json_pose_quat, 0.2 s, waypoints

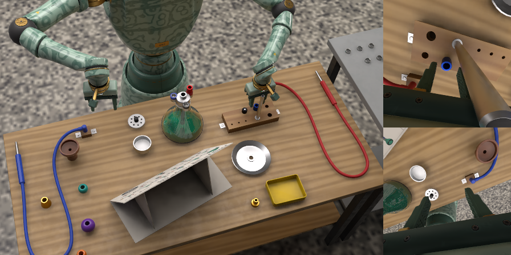R 464 -301 254, 1 0 -100, -22 -98 0, 68. L 489 301 78, 0 1 -100, 4 -100 -1, 40. Base. Camera 1534 -367 1719, -51 19 -84, 31 95 3
{"right": {"position": [0.464, -0.301, 0.254], "rotation": [0.001, 0.994, -0.110, 0.003], "gripper": 0.068}, "left": {"position": [0.489, 0.301, 0.078], "rotation": [0.003, -1.000, -0.021, 0.002], "gripper": 0.040}, "base": [0.000, 0.000, 0.000]}

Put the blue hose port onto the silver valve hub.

{"right": {"position": [0.464, -0.302, 0.254], "rotation": [0.001, 0.994, -0.110, 0.004]}, "left": {"position": [0.489, 0.301, 0.067], "rotation": [0.007, -1.000, -0.021, 0.000]}}
